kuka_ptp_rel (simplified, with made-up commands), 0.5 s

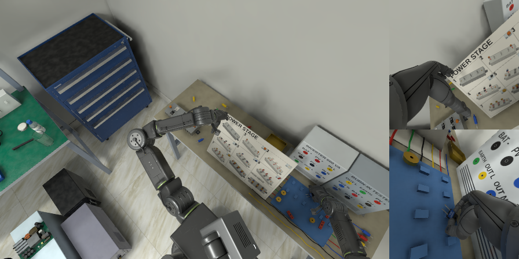R joints 91 46 -116 85 101 -28 -23, 596 -202 13, 10 -7 -99, 60 80 0, 8, tips 15 24 91, 15 52 92, 6 37 54, -8 34 50, -18 33 45. L joints 147 78 -118 119 90 -81 40, 448 331 312, 0 0 -100, -100 0 0, 81, tips 13 10 103, 18 -89 104, 3 -90 105, -11 -90 102, -24 -88 86. Torso joints 678. Base. Camera 53 19 1211, 29 37 -88, 71 -70 -7

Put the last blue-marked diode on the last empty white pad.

R: PTP_REL {A1 5.20, A2 1.20, A3 -1.13, A4 2.69, A5 1.42, A6 -2.76, A7 1.22}
R: GRIP(0.0)
R: SET_ring({ring_x -0.9, ring_y 0.8, ring_z -1.2})
R: SET_little({little_x -0.3, little_y 1.0, little_z -0.8})
L: PTP_REL {A1 -0.08, A2 -0.05, A3 0.25, A4 -0.10, A5 0.10, A6 -0.14, A7 -0.04}
SET_torso({t1 -1.0})
